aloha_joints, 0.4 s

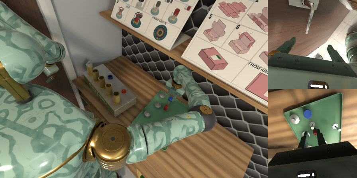R joints 97 57 -98 78 120 -96 72, 546 -412 96, -1 0 -100, -38 -93 0, 28. L joints 159 20 -131 138 156 -108 103, 310 251 283, 2 67 -74, -25 -72 -65, 110. Torso joints 290. Base. Camera -32 -308 772, 63 15 -76, 32 -94 8
[2.778, 0.357, -2.293, 2.410, 2.720, -1.890, 1.802, 1.00, 1.693, 0.990, -1.719, 1.357, 2.099, -1.674, 1.262, 0.25, 0.290, 0.000, 0.000, 0.000]

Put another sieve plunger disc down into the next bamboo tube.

[2.778, 0.358, -2.293, 2.411, 2.720, -1.890, 1.802, 1.00, 1.622, 0.968, -1.714, 1.319, 2.046, -1.594, 1.217, 0.25, 0.290, 0.000, 0.000, 0.000]
